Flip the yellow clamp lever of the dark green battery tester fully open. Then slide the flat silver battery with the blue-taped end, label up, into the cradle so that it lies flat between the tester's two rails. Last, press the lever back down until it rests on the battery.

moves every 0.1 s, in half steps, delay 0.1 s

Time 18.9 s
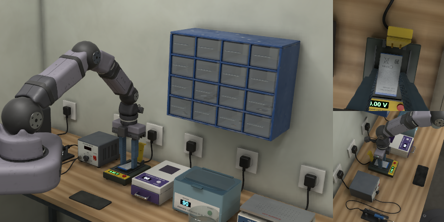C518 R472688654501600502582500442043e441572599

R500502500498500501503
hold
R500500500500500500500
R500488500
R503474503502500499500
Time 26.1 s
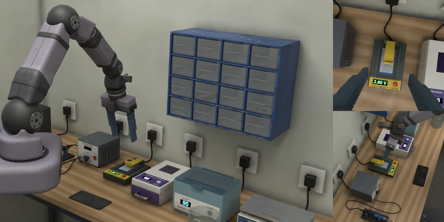C518 R468656647514597520582500442080e428543578

hold
hold
hold
hold
hold
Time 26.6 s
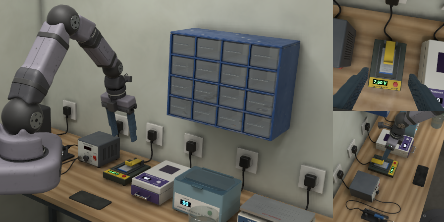C518 R468656647514597520582500442080e428543578

done
